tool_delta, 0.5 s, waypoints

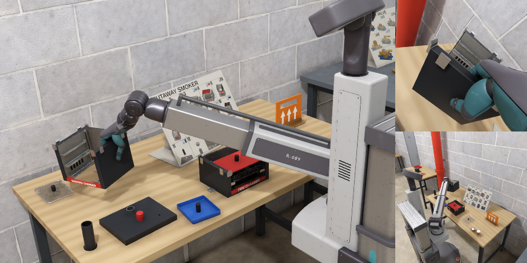R -333 789 1568, 0 100 0, -89 0 46, 17, tips 17 28 122, 23 65 123, 4 55 120, -12 56 119, -28 61 108. Base. Camera 959, -2 41 91, 100 6 0

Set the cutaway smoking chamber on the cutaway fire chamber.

R509454461495501433485t506551465i497467487m501491495r500496499l500499500 B500500500
